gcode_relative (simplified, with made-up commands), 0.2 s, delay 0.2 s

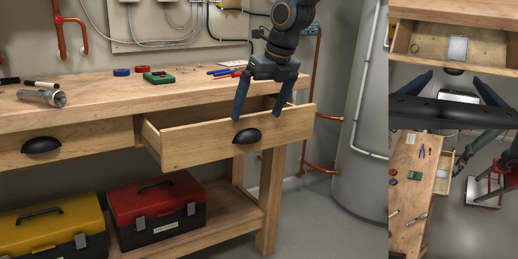R 528 93 822, 30 6 -95, 0 -100 -7, 128. Camera -129 597 1098, 84 -40 -37, -43 -90 -1

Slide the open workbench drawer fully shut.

G91 G1 X4.7 Y0.1 Z-25.7 A0.0 B-0.4 C-0.1 S128.0
